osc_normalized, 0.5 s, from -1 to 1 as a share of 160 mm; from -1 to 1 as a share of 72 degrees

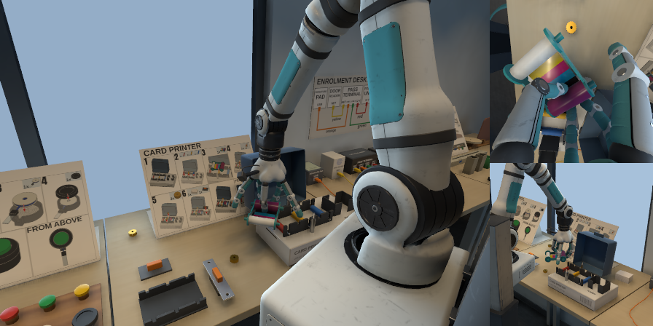R 427 -124 150, 1 1 -100, 49 -87 0, 31, tips 0 -23 146, 89 -29 145, 14 19 146, -14 19 146, -100 -33 140. Base. Camera -18 434 567, 64 -67 -37, -72 -69 1

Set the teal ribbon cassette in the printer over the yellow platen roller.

[-0.373, -0.689, 0.020, 0.002, 0.000, -0.521, 0.80, 0.000, 0.000, 0.000, 0.000, 0.000, 0.000, 0.000, 0.000, 0.000, 0.000, 0.000, 0.000, 0.000, 0.000, 0.000, 0.000, 0.000, 0.000]
